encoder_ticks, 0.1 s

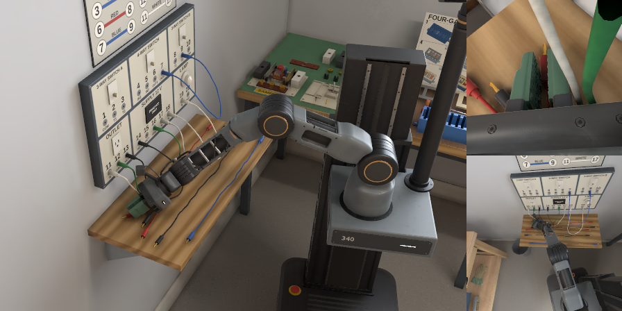R joints 87 61 75 -68 -31 -137, 191 -681 23, 52 -71 -48, -79 -61 5, 11. Torso joints 466. Base. Camera 1388 -236 1213, -78 -10 -62, -15 99 3
3033,2739,2906,1279,1697,494,11,466,0,0,2048

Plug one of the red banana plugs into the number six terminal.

3026,2680,2967,1287,1704,486,0,466,0,0,2048
